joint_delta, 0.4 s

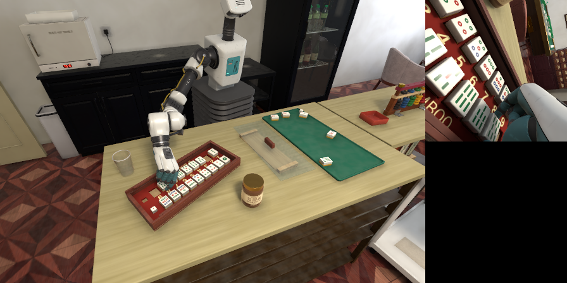R joints 43 48 77 37 -74 -36, 571 -615 31, 4 -45 -89, 96 26 -9, 21, tips 15 21 124, 15 70 125, 7 45 63, -10 43 56, -22 42 51. Torso joints 203. Base. Camera 1128 -710 611, -70 39 -60, 50 87 -3

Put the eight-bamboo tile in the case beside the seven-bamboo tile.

R505499499499496499502t500498500i500502500m500500500r500500500l501499500
